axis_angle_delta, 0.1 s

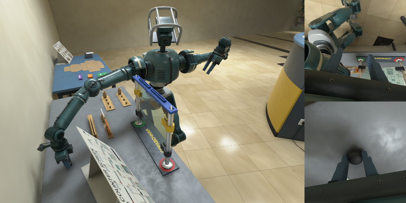R 329 -734 21, -1 0 -100, -100 8 1, 31. L 237 243 339, -16 -40 -90, 94 -35 -1, 56. Base. Camera 996 -573 721, -76 39 -52, 45 89 0

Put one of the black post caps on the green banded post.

right position: 0.0 0.0 2.4; rotation: 0.78 0.63 0.00 0.5; gripper: 0.0
left position: 3.8 0.0 0.1
base: 0.0 0.0 0.0
